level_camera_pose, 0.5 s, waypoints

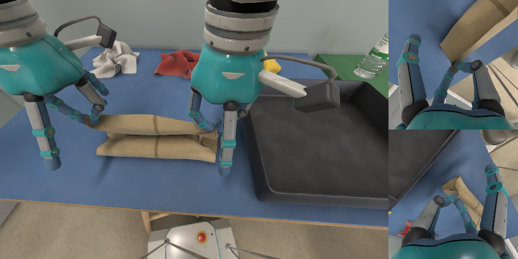R 39 186 155, 0 100 -1, -100 0 0, 0, tips 0 -1 122, 75 0 122, 0 12 122, -84 0 118. L -186 187 171, 0 100 0, 100 0 -3, 0, tips 0 12 122, 76 0 122, 0 0 122, -85 0 118. Base. Head -9 52. Camera 279, 0 79 62, 100 0 0
R510547289500600499400500500000t500500500i500500500m500500500r500500500 L454547293500600500600500497000t500500500i500500500m500500500r500500500 B500500500 E500500

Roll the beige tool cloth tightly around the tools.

R510549285500600500400500502000t500512492m500481490r498500499 L453549289500600499600500499000t500489494m500518487
